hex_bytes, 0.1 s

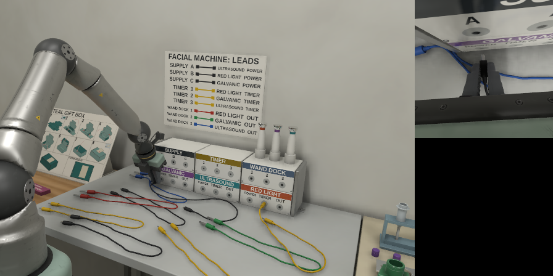R -170 475 1209, 21 89 40, 89 0 -45, 10. Base. Camera 509, 1 25 97, 100 -4 0

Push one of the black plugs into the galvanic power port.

836803814800800800FF7800800800
